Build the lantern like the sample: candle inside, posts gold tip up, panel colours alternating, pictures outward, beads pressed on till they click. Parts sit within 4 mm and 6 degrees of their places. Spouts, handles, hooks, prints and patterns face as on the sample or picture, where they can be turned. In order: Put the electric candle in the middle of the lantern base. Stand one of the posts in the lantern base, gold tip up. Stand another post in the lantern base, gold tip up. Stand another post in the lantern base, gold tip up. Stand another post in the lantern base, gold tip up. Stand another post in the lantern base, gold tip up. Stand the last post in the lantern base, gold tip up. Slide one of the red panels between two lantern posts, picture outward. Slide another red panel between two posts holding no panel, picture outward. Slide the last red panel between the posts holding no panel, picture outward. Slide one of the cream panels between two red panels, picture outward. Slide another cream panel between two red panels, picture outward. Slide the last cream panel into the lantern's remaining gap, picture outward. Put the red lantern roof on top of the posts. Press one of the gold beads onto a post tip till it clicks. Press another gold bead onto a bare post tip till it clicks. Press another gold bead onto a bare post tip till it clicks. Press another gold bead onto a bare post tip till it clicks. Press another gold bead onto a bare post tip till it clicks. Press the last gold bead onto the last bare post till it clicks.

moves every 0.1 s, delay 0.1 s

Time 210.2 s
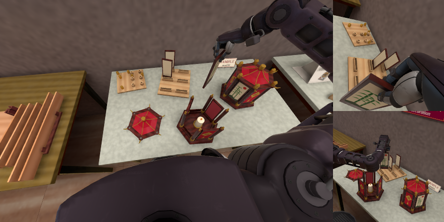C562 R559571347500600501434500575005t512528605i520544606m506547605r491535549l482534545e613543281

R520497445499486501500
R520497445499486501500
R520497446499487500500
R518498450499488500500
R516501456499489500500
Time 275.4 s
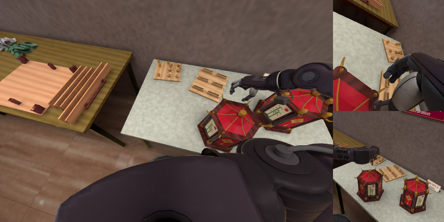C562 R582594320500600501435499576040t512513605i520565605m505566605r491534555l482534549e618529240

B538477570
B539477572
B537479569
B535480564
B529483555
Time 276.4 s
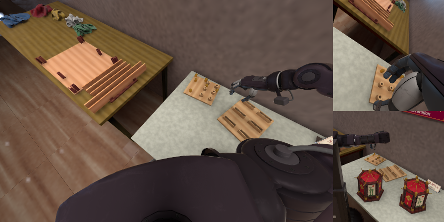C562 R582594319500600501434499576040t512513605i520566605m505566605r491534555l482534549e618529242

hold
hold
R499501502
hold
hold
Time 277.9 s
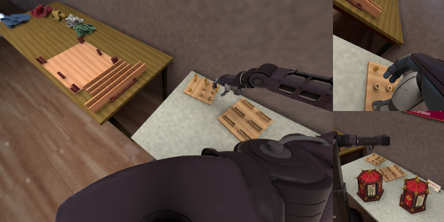C562 R571612341499600500452500588040t512513605i520566605m505566605r491534555l482534549e618545266

R478535542501512499500
R478535541501512500500
R478535542500512500500
R478535542500512499500e466535535
R478534541500512499500
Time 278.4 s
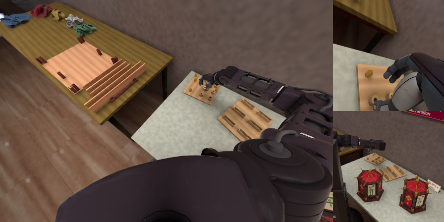C562 R561630362499600500471500596040t512513605i520566605m505566605r491534555l482534549e607567285

R480533538501511499500
R483532534501510499500
R487527526501508500500
R490521519501506500500
R494516512501505499500
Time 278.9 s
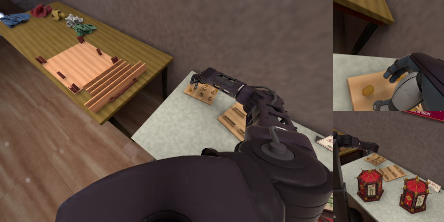C562 R552646379499600500488500599040t512513605i520566605m505566605r491534555l482534549e588581299

R496511506501504499500
R498507502
R499504501500501500500
hold
R499500499
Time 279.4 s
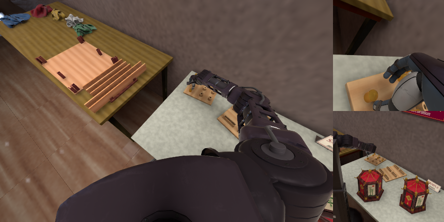C562 R551651382500600500493500600040t512513605i520566605m505566605r491534555l482534549e582584302

hold
hold
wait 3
R501499498
hold
hold
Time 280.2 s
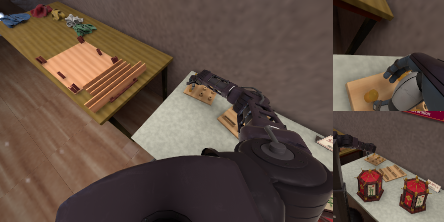C562 R551651382500600500493500600040t512513605i520566605m505566605r491534555l482534549e582585302

hold
R499505499t500505500i500495500m500496500l501499501
R499511499
R499516499t500505500i500495500m500496500
R499518499t500505500i500495500m500496500
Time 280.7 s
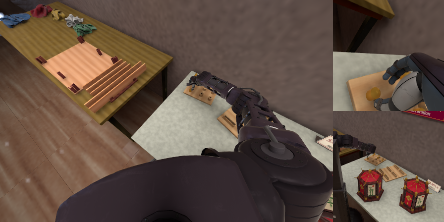C562 R551654382500600500493500600032t512517605i520561605m505563605r491534555l482533550e581585302

R500516499t500505500i500495500m500496500
R499512499t500505500i500495500m500496500
R499507499t500505500i500495500m500496500
R499503499t500505500i500495500m500496500
Rt500505500i500495500m500496500
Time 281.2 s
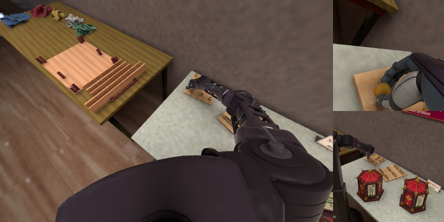C562 R551661382500600500493500600019t512524605i520554605m505557605r491534555l482533550e577589302

R499500499t500500499i500500499m500496501
Ri500501499m500496500
Rm500495500
Rt501507499i499496500m500499499
Rt501513497i499494499m500498498r500500498l500500498
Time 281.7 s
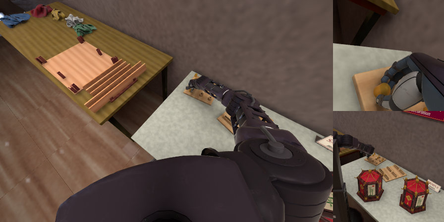C562 R551661382500600500493500600017t512523604i520554605m505551606r491534555l482533550e576589302

Rt500509499i499496500m500500499
Rt500509498i500496499m500498499r500500497l500500498
Rt501509498i499495499m500497499l501500498
Rt501510497i499494498m500496498r500500498
Rr500500498l501500498
R500496499t502510497r500500498l500500498
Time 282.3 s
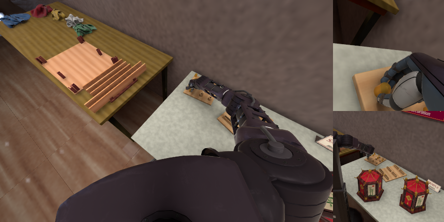C562 R551661382500600500493500600015t512525604i520553606m505553605r492534552l483533547e576589302

R500490499t502511497m500496499r500500498
R501483497500498500500r500500498l500500498
R504478492500494500500r500501498
R510474482500490500500i499493498r500501498l500501499
R518473470500486500500t501512497m500495498e544476481
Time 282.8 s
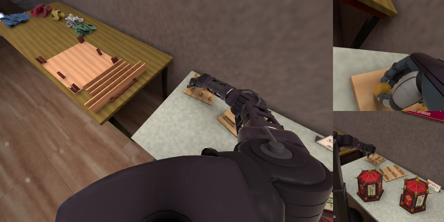C562 R552655381500600500489500599015t512526604i520553605m505553605r492534549l482533544e582586301

R523473461500484500500r500501499e548470475
R526475456500482500500t502513497i499492498l500501499
R526477455499482501500t502513496
R527478455499482501500r500501499
R527478454499481500500
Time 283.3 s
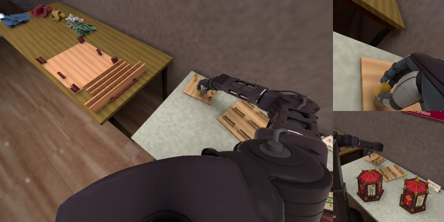C562 R563643363500600501462500593014t512526605i521553606m505553605r492535548l482535543e603572288

R527478453500481500500
R526478453500481500500
R524477453499482501500
R522478453499482501500
R521478452500481500500
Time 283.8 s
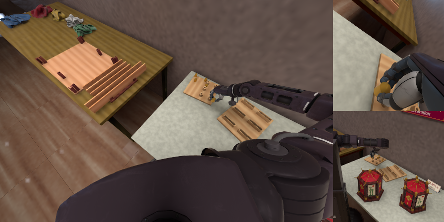C562 R577632339500600500434500576014t512526604i521553606m505553605r492536547l482535543e616553271

R520477452500481500500
R518477451499482500500
R516478451499482500500e502473465
R515479450500481500500e500477464
R514478450500481501500e498479463
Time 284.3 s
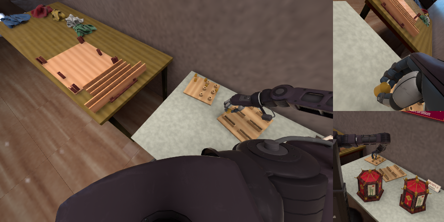C562 R587620314501600500414500551014t512526604i521553606m505553605r492536547l482535543e619535255

R513478449499481501500e496480462
R511478449499482500500
R510478449499482500500
R509479448499481500500
R509480448499481500500i498491497
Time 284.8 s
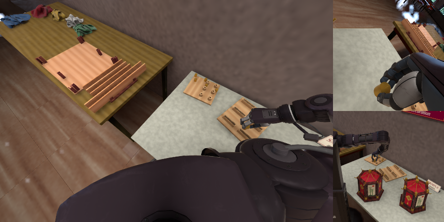C562 R593609289500600500402500521014t512526604i521553606m505553605r492536547l482535543e616524235

R509484450500482500500
R509490454500484500500e487486475
R507498462499486500500
R505506473499489500500
R503511484499492500500
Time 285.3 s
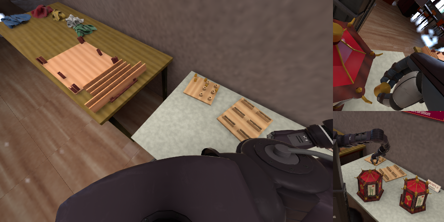C562 R598603264500600501400500491014t512526604i520553606m505553605r492536547l482535543e610517220

R501512493499495500500
R500510497499497499500
R499506500500498499500
hold
hold
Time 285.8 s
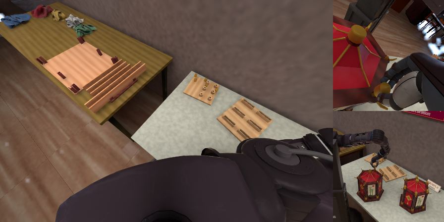C562 R599608259500600500402500482014t512526604i520553606m505553605r492536547l482535543e610519220

R499500501
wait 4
R498500501
R498500502
R498500502t503512497
hold
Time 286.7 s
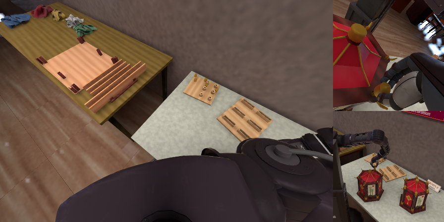C562 R598609260500600500402500482014t512526604i520553606m505553605r492536547l482535543e611519221

hold
Rt502515495i498490496
R498501501499500502500t503523491i498486494m500491496
R498503502499500503500t503525490i498485494
R499505502i497485494m500490496
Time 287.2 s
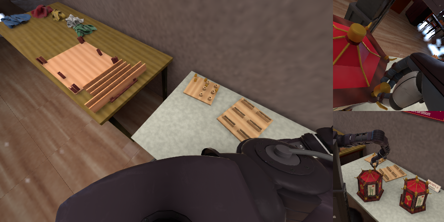C562 R598609260498600500402498482013t513526604i521552605m505552605r492536547l482535543e611519221

R499506501500500501500m499490496
R499506501
R498506501
R498505501
R499505500
